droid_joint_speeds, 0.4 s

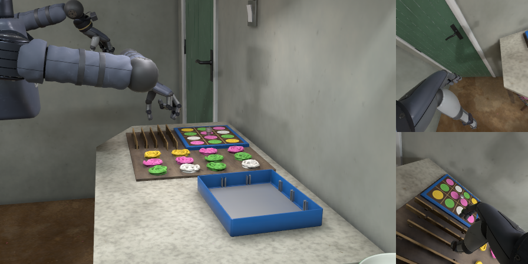R joints 80 4 -87 94 43 -96 93, 527 81 102, 0 0 -100, 99 -12 0, 63, tips 15 7 124, 24 84 126, 6 87 125, -10 40 67, -22 39 60. L joints 67 107 -47 126 80 -79 51, 380 480 265, 0 0 -100, -88 -48 0, 96, tips 15 12 123, 21 -106 124, 4 -106 125, -13 -107 122, -28 -104 102. Torso joints 640. Base. Camera 148 -1454 436, 31 92 -24, 95 -32 0

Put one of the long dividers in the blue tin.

[-0.11, 0.00, -0.08, -0.03, -0.11, 0.08, 0.03, 0.69, 0.000, 0.029, 0.000, 0.000, -0.038, 0.000, 0.001, -0.037, 0.000, 0.000, 0.000, 0.000, 0.000, 0.000, 0.000, 0.00, 0.00, 0.00, 0.00, 0.00, 0.00, 0.00, 0.00, 0.000, 0.000, 0.000, 0.000, 0.000, 0.000, 0.000, 0.000, 0.000, 0.000, 0.000, 0.000, 0.000, 0.000, 0.000, 0.000, 0.000, 0.000, 0.000]
